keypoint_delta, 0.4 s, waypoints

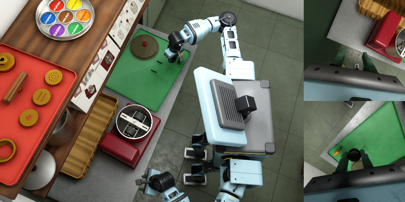R 170 1555 908, 1 100 1, -80 1 -60, 36. L -2 1477 170, -43 90 8, 20 1 98, 50. Base. Camera 1797, 3 93 38, 100 -3 0

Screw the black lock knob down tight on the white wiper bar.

R422458378477500507523500493 L500500500499501500499501500 B500500500
